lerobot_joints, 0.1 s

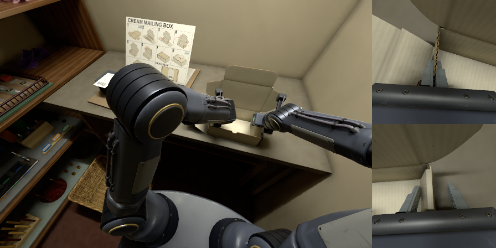R joints -22 17 -14 114 -49 25 45, 514 -190 38, 56 -1 -83, -1 -100 0, 52. L joints -58 40 -29 103 -44 34 78, 510 15 18, 56 13 -82, 20 -98 -1, 3. Torso joints 359. Base. Head 16 52. Camera 44 20 546, 59 17 -79, 28 -96 0
{"right_j1.pos": -22.3, "right_j2.pos": 17.0, "right_j3.pos": -14.2, "right_j4.pos": 114.1, "right_j5.pos": -49.1, "right_j6.pos": 24.7, "right_j7.pos": 45.0, "right_grip.pos": 48, "left_j1.pos": -57.7, "left_j2.pos": 40.2, "left_j3.pos": -28.8, "left_j4.pos": 103.2, "left_j5.pos": -44.0, "left_j6.pos": 34.0, "left_j7.pos": 78.3, "left_grip.pos": 2, "t1.pos": 359.0, "forward.pos": 0.0, "left.pos": 0.0, "turn_left.pos": 0.0, "pan.pos": 16.0, "tilt.pos": 52.0}

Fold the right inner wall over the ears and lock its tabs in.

{"right_j1.pos": -22.6, "right_j2.pos": 17.0, "right_j3.pos": -14.3, "right_j4.pos": 113.8, "right_j5.pos": -49.0, "right_j6.pos": 25.2, "right_j7.pos": 45.6, "right_grip.pos": 11, "left_j1.pos": -58.3, "left_j2.pos": 40.8, "left_j3.pos": -29.8, "left_j4.pos": 103.8, "left_j5.pos": -44.8, "left_j6.pos": 32.7, "left_j7.pos": 80.1, "left_grip.pos": 4, "t1.pos": 358.7, "forward.pos": 0.0, "left.pos": 0.0, "turn_left.pos": 0.0, "pan.pos": 15.9, "tilt.pos": 52.0}
